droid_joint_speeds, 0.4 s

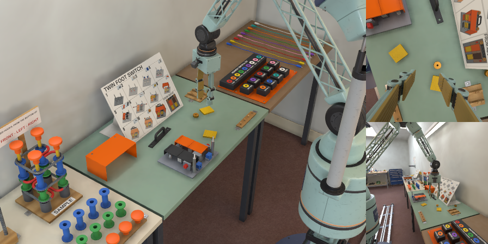R joints 7 37 112 2 31 -76, 726 -79 131, -1 2 -100, 92 -39 -2, 64. Torso joints 154. Base. Camera -326 1623 1443, 46 -66 -59, -82 -57 1

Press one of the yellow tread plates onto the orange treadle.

[0.17, 0.23, -0.13, 0.01, -0.10, -0.05, 0.63, 0.000, 0.000, 0.000, 0.000]
